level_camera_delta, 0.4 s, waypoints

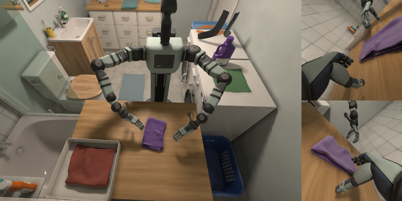R -95 926 449, 27 95 -16, 83 -31 -47, 81, tips 13 -9 104, 18 88 105, 3 88 106, -10 89 103. L 187 925 364, -33 92 -20, 79 39 47, 57, tips 13 -4 104, 17 -75 105, 3 -75 105, -11 -74 102. Base. Camera 1821, 0 81 58, 100 0 0

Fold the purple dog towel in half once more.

R541499511505488510500t500499500i500502500m500501500r500502499 L500500500500500500501t500500500i500500500m500500500r500500500 B500500500
